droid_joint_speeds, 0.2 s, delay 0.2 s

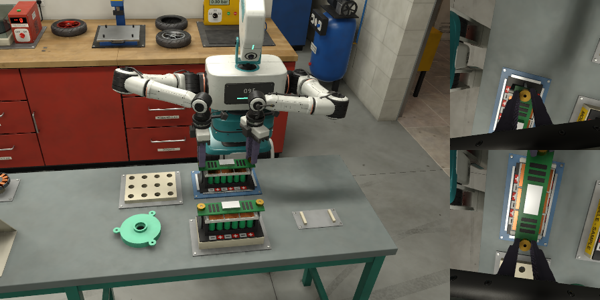R joints 125 55 -113 128 -71 83 157, 344 -214 119, 0 0 -100, 100 2 0, 25. L joints 99 12 -84 106 100 -95 -151, 344 -15 119, 0 0 -100, 92 39 0, 24. Torso joints 336. Base. Camera 1621 -345 1094, -80 14 -58, 14 99 4

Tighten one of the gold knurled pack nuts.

[0.00, 0.00, 0.00, 0.00, 0.00, 0.00, 0.00, 0.69, 0.00, 0.00, 0.00, 0.00, 0.00, 0.00, 0.00, 0.69, 0.000, 0.000, 0.000, 0.00]
